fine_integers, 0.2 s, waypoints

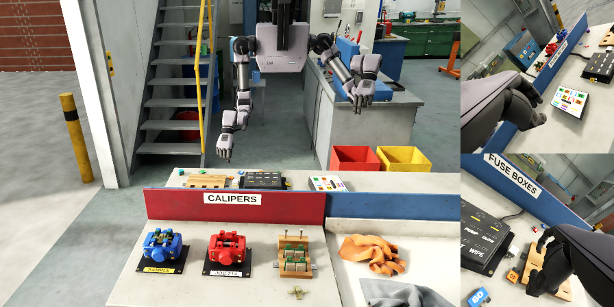R 497 -271 111, 4 0 -100, 99 -14 4, 24, tips 16 20 109, 23 73 109, 5 44 74, -11 40 66, -27 38 60. L 500 330 382, 0 0 -100, -90 44 0, 20, tips 15 -29 124, 22 -64 125, 5 -64 125, -11 -40 67, -27 -38 60. Base. Camera 1950 -102 884, -89 -10 -45, -9 100 -3
49703,-27118,11146,23500,20438,477,2375,1560,1952,10854,2329,7302,10940,500,4352,7431,-1130,4001,6605,-2702,3753,5967,49995,33031,38242,-16670,26600,14,1971,1483,-2920,12443,2198,-6403,12519,500,-6378,12530,-1129,-4002,6655,-2702,-3755,6003,0,0,0

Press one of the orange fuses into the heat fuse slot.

49702,-27118,9046,23505,20437,466,2413,1557,1914,10862,2321,7318,10945,500,4351,7507,-1131,3998,6611,-2708,3775,6019,49995,33032,36142,-16671,26592,21,1940,1482,-2923,12406,2178,-6386,12484,500,-6398,12538,-1131,-4002,6665,-2704,-3755,6012,1,0,0
